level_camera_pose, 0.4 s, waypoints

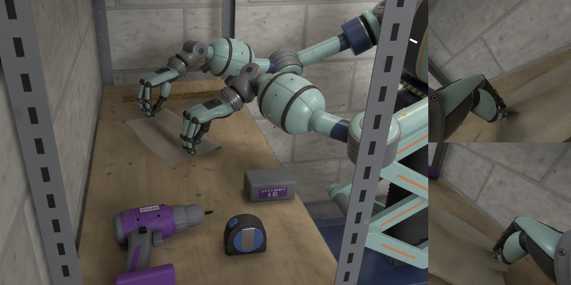R -178 504 1128, -25 94 -23, -81 -33 -48, 0, tips 15 39 124, 22 50 125, 4 48 125, -13 47 122. L -60 505 934, -33 94 -10, 80 33 49, 0, tips 16 -36 125, 21 -49 125, 4 -46 125, -12 -47 122. Camera 534, 0 47 88, 100 0 0
R455626532475594477419467452000t500500500i500500500m500500500r500500500 L485626484467594490580533549000t500500500i500500500m500500500r500500500

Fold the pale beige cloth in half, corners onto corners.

R455628532475594477419466452000t501511496i499493498m500497499r500501500 L484628484467594490580534549000t501487496i499509497m500502499
